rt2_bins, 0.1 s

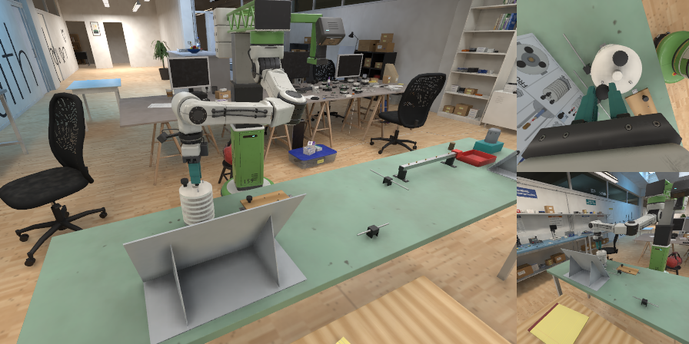R 744 -352 219, -1 0 -100, -99 17 1, 23. Base. Camera 1511 -353 616, -86 23 -45, 26 97 0

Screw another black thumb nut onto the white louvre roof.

0 128 128 126 128 128 137 255 128 128 128
